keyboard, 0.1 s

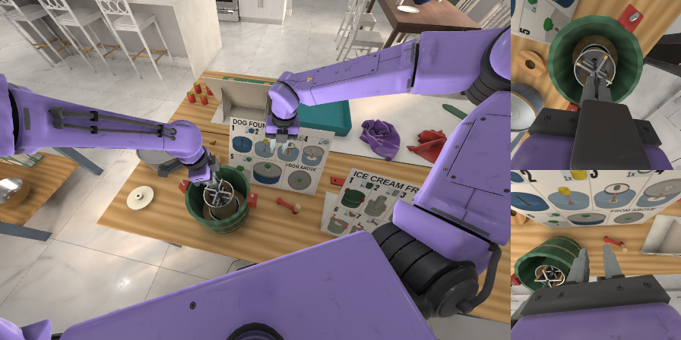R 78 457 380, 0 100 0, 100 0 -7, 28. L -136 487 263, 14 99 2, 15 0 -99, 9. Base. Head -16 58. Camera 739, 0 84 54, 100 0 0

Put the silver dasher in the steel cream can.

L> f6 x9
